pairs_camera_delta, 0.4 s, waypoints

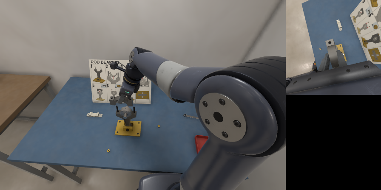R -100 16 579, -43 62 66, 8 -70 71, 26. Base. Head 2 45. Camera 692, 0 -70 -71

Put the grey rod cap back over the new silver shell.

position x=+15 y=+7 z=+10 rotation rx=+0.4 ry=-0.5 rz=-0.1 grip=-26 | base forward=+0 left=+0 turn_left=+0.0
